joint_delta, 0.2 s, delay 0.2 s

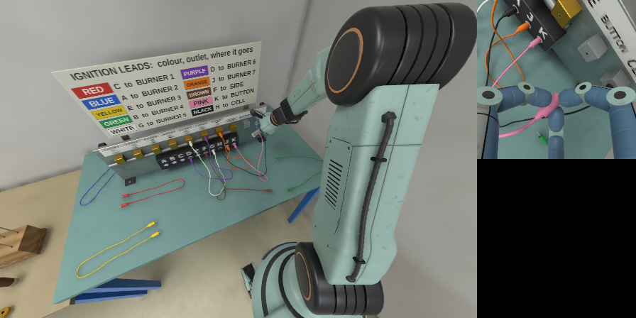R joints 23 20 113 67 27 -15, 544 -128 1029, 56 18 -81, 39 -92 7, 11, tips 0 -15 131, 11 5 132, -12 6 132. Torso joints 301. Base. Camera 40 181 1547, 57 -24 -78, -38 -92 0

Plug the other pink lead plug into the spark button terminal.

R476614380486499516489t500507495i497499498m507492493
